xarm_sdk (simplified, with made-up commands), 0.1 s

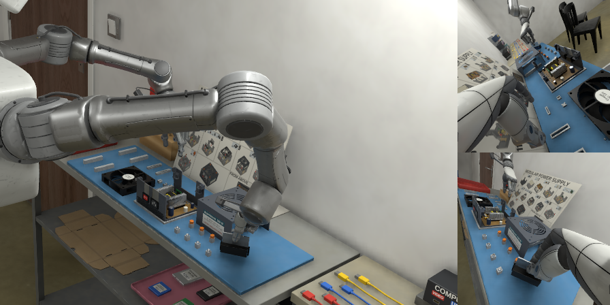R 558 -320 80, -5 28 -96, 83 54 12, 0, tips 18 46 134, 18 58 135, 7 47 73, -11 44 65. L 717 159 110, 0 0 -100, 2 100 0, 46, tips 12 -8 134, 16 -93 135, 7 -47 80, -11 -44 71. Base. Camera -435 -1270 922, 64 65 -41, 74 -67 9
right.set_servo_cartesian([558.4, -320.0, 80.5, 172.9, -15.1, 124.8])
right.set_gripper_position(0)
right.move_thumb(17.8, 45.5, 133.7)
right.move_index(17.7, 57.5, 135.2)
right.move_middle(7.1, 47.3, 73.5)
right.move_ring(-11.0, 43.5, 65.1)
left.set_servo_cartesian([716.6, 158.9, 110.3, -180.0, 0.1, 179.1])
left.set_gripper_position(374)
left.move_thumb(11.7, -8.3, 133.9)
left.move_index(16.4, -93.1, 135.4)
left.move_middle(6.7, -47.3, 80.3)
left.move_ring(-10.7, -43.6, 71.3)
base.move(0.0, 0.0, 0.0)

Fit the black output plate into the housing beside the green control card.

right.set_servo_cartesian([558.6, -319.7, 111.8, 173.1, -15.1, 124.8])
right.set_gripper_position(3)
right.move_thumb(20.5, 74.0, 119.7)
right.move_index(23.7, 29.1, 119.8)
right.move_middle(7.1, 47.3, 70.5)
right.move_ring(-11.0, 44.5, 63.0)
left.set_servo_cartesian([716.4, 159.3, 110.3, -179.9, 0.1, 179.1])
left.set_gripper_position(373)
left.move_thumb(11.4, -8.1, 133.8)
left.move_index(16.8, -93.2, 135.4)
left.move_middle(6.8, -47.3, 80.4)
left.move_ring(-10.8, -43.7, 70.5)
